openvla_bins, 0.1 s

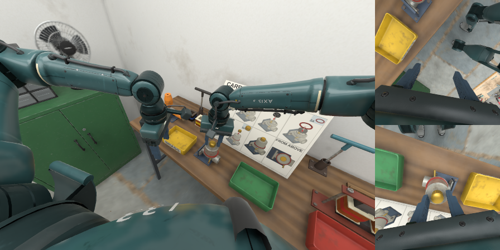R 104 72 515, 0 73 68, -98 -14 14, 38. L -87 69 425, 1 74 67, -19 66 -72, 74. Base. Camera 525, 0 -74 -68

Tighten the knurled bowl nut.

128 128 128 128 95 98 89 128 128 128 128 128 128 173 128 128 128
